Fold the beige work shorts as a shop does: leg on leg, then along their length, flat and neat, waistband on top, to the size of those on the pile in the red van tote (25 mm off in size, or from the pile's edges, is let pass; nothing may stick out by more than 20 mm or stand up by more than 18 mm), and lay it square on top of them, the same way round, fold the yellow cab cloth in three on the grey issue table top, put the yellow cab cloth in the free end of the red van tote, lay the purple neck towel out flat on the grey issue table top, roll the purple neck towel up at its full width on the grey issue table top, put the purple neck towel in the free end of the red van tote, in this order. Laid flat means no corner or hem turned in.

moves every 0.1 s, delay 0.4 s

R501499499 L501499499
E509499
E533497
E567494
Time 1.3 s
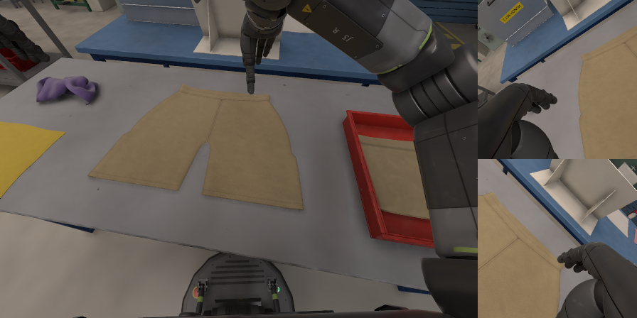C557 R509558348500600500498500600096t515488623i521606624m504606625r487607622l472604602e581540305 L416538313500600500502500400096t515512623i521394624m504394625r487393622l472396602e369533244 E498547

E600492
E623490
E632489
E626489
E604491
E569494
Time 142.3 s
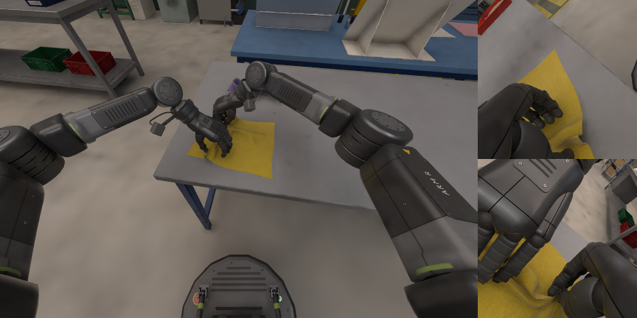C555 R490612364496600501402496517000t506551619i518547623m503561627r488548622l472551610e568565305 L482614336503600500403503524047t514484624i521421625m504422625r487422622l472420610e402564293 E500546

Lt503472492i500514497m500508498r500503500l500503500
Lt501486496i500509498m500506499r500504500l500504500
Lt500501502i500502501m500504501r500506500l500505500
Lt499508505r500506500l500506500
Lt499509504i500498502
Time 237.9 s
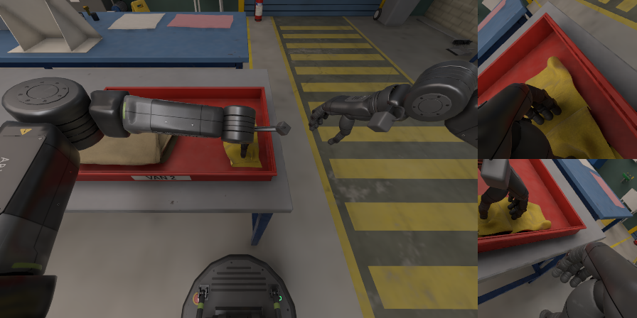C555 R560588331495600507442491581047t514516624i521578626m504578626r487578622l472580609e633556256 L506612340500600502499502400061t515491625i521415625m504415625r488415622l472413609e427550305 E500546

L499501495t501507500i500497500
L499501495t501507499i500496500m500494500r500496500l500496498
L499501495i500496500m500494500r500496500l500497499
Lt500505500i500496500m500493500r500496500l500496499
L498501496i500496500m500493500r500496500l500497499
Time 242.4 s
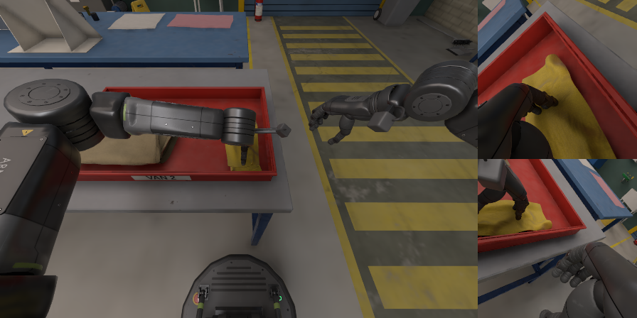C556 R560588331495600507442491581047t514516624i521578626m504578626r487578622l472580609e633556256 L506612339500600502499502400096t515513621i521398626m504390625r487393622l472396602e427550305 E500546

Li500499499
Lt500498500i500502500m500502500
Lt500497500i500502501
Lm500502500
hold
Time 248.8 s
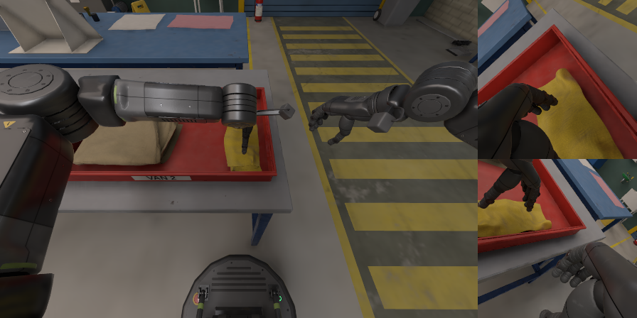C555 R561588331495600507442491581047t514516624i521578626m504578626r487578622l472580609e633556256 L507601345500600499499499400096t515509624i521398626m504398625r487397622l473400604e429544305 E500546

L507500522498500500500t500501499
L504500512
hold
hold
hold
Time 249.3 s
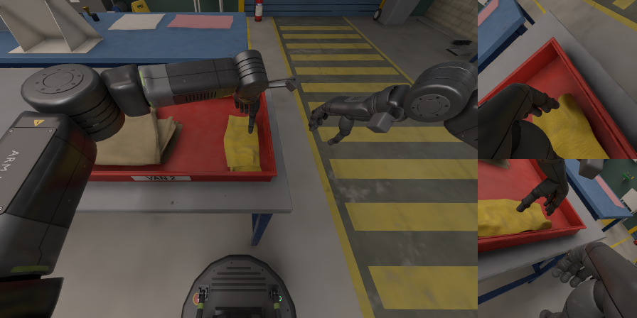C555 R560588331495600507442491581047t514516624i521578626m504578626r487578622l472580609e633556255 L512600361500600492499492400086t515504625i521405627m504401625r487400622l472400605e439546307 E500546

L499503502
L500507504i500495498
L501512506
L501514507e507506501
L500515505
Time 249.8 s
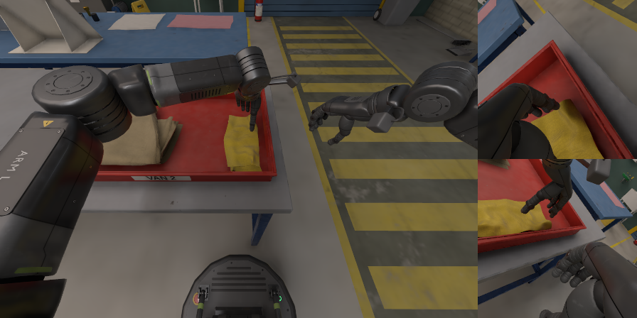C555 R560588331495600507442491581047t514516624i521578626m504578626r487578622l472580609e633556256 L513600362500600492499492400088t515506624i521405627m504401625r487400622l472400605e440546307 E500546

L500514502
L500512499
L499511498
L499508499
L499505499
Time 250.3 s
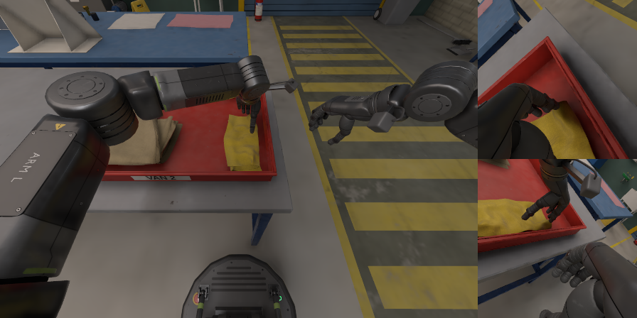C556 R560588331495600507442491581047t514516624i521578626m504578626r487578622l472580609e633556255 L514607365500600492499492400088t515506624i520404627m504401625r487400622l472400605e443549307 E500546

L499502499
Li501495498
Li501494497
Li501494496
Li501493495
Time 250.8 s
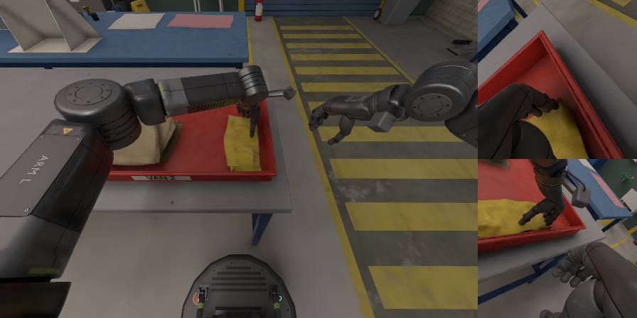C556 R560587331495600507442491581047t514516624i521578626m504578626r487578622l472580609e633556255 L514610365500600492499492400088t515506624i520404627m504401625r487400622l472400605e443551307 E500546

Li501495495
Li500498499
L499499499i500502502
L499494499i500504503
L499488499
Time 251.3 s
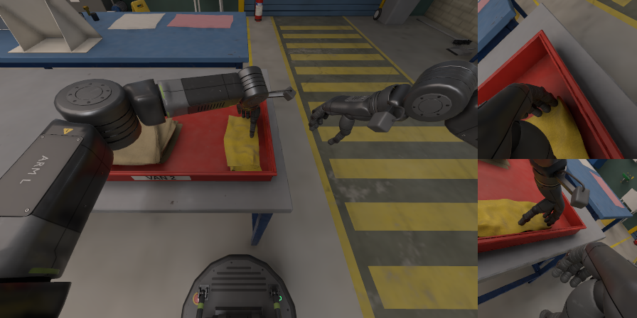C556 R560588331495600507442491581047t514516624i521578626m504578626r487578622l472580609e633556255 L514611365500600492499492400091t515506624i521398623m504401625r487400622l472400605e443551307 E500546

L498480498
L498474497l501501500
L497470496500501500500e495483498
L495469494501503499500t500499500i500501500m500501500r500502500l500501501
L487468490502507499500
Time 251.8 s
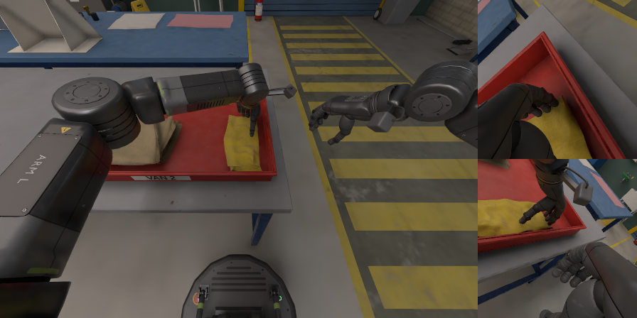C556 R560588331495600507442491581047t514516624i521578626m504578626r487578622l472580609e633556255 L513607364500600492499492400090t515506624i521401625m504401625r487400622l472400605e442550307 E500546

L479469485503510499500t500498500r500502500l500501501
L470468479504512500500i500501500m500502500
L465470475504513500500t500498500i500502500m500503500r500502500
L463473473504513500500t500495501i500503501l500501501e449488483
L462479472503514499500t500497500i500503500m500502500r500502500l500502501e449492480
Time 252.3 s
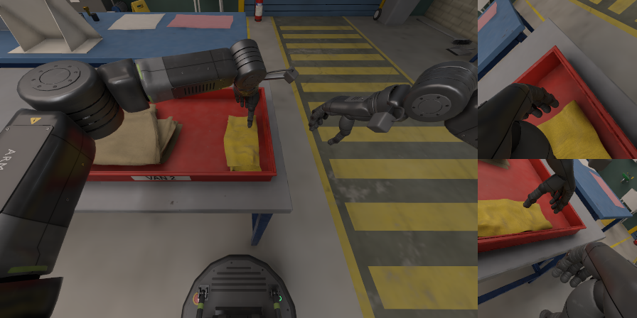C555 R560588331495600507442491581047t514516624i521578626m504578626r487578622l472580609e633556255 L509593361500600494491494401088t515504624i521402625m504402625r488402622l472401605e434542306 E500546

L462482472503514499500t500495500l500502501e450495477
L461486472502514499500t500499500m500503501r500502500l501500500e450500474
L460487472501514499500t500497500i500502500m500502500r500502500l500502501e452503471
L458489471501514499500t500499500m500503500r500502500l500502501e453504467
L457491470501514499500t500496500i500503500m500501500r500502500l500503501e454506463
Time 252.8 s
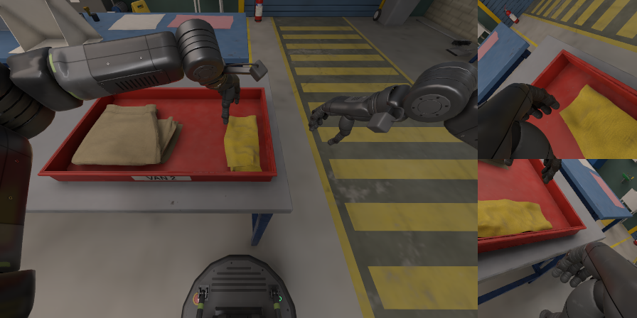C555 R561588331495600507442491581047t514516624i521578626m504578626r487578622l472580609e633556256 L492582349500600501469501405079t515499624i521406625m504405625r488404622l472404606e409538298 E500546

L457493469501513499500t499500500m500502500r500502500e457507460
L463495473501511499500t500501500r500502500
L472498480501508500500t500501500
L484499489500505500500l500501501
hold
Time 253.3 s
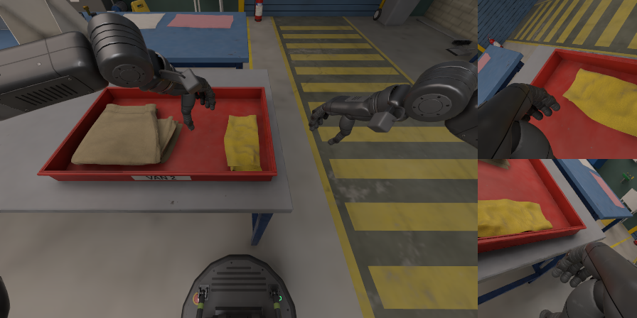C555 R561588331495600507442491581047t514516624i521578626m504578626r487578622l472580609e633556255 L473577336503600504448505415072t515496625i521409625m504408625r488407622l473407608e387540281 E500546

L499499499l500501500
Ll500499500
Ll500499500
B500501500
B500503500
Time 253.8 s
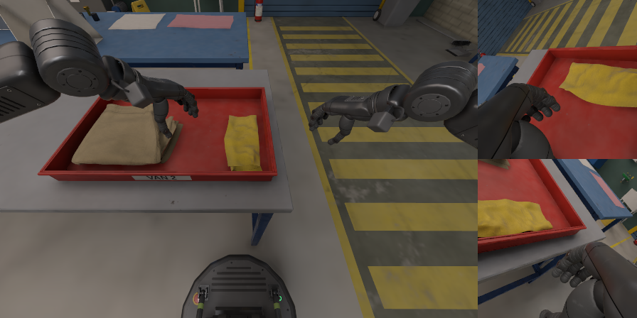C555 R561588331495600507442491581047t514516624i521578626m504578626r487578622l472580609e633556256 L465577331503600504441505419073t515497625i521409625m504409625r488409622l473408608e380542273 E500546

B500506500
B501510500
B501514500
B501517500
B501520500
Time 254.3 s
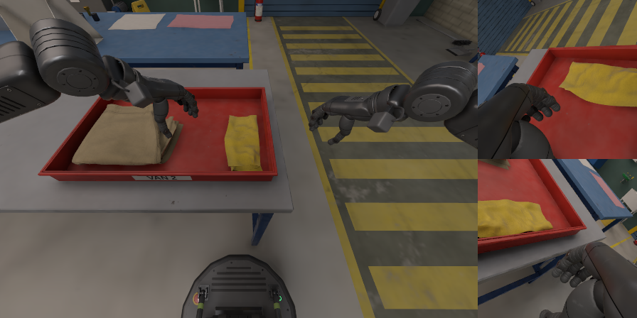C555 R561588331495600507442491581047t514516624i521578626m504578626r487578622l472580609e633556256 L465577331503600504442505419073t515497625i521409625m504409625r488409622l473407608e380542273 E500546

B501523499
B501526499
B501530500
B502533500
B502536500
